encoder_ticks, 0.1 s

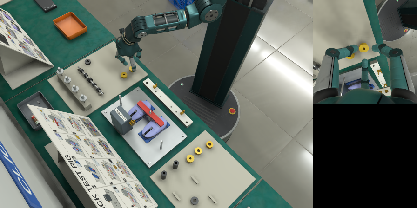R joints 45 10 77 -16 -56 -150, 344 -289 46, -4 10 -99, -36 93 11, 42, tips 0 -29 152, 25 15 153, -26 15 152. Torso joints 838. Base. Camera 971 211 1051, -44 -25 -86, -54 84 3
2556,2156,2921,1861,1411,339,42,0,-29,152,25,15,153,-26,15,152,838,0,0,2048

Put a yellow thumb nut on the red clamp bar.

2557,2164,2865,1854,1460,356,36,0,-27,152,23,13,152,-23,14,152,838,0,0,2048
